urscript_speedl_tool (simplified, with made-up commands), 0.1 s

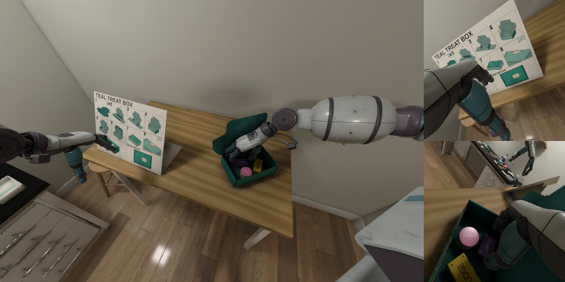R 138 530 400, -8 99 8, -99 -7 -13, 72, tips 21 12 153, 30 103 155, 6 106 154. L -422 428 308, -1 100 -1, -19 -1 -98, 119, tips 21 14 152, 29 -128 154, 6 -131 154. Base. Head -24 46. Camera 585, 0 72 69, 100 0 0

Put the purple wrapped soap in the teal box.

right: speedl(in_tool([-0.019, 0.013, -0.195, 0.00, 0.00, 0.00]), a=5)
right: rq_move(103)
right: set_thumb([0.000, 0.000, 0.000])
right: set_index([0.000, 0.000, 0.000])
right: set_middle([0.000, -0.010, -0.002])
left: speedl(in_tool([0.000, 0.000, 0.000, 0.00, 0.00, 0.00]), a=5)
left: rq_move(0)
left: set_thumb([0.000, 0.000, 0.000])
left: set_index([0.000, 0.000, 0.000])
left: set_middle([0.000, 0.000, 0.000])
set_base([0.000, 0.000, 0.00])
set_head([0.00, 0.00])
